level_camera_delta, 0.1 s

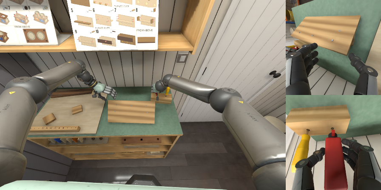R 129 630 647, 5 77 64, -100 0 8, 40, tips 0 -29 144, 23 30 146, 0 29 147, -23 27 147. L -257 603 532, 51 86 -2, -86 51 3, 83, tips 0 51 145, 23 -50 147, 0 -50 147, -23 -49 147. Base. Head 2 47. Camera 1643, 0 73 68, 100 0 0

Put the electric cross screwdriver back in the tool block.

R500500500500500500506t500496500i500505500m500505500r500505500 L500500500500500500501t500500500i500500500m500500500r500500500 B500500500 E499500
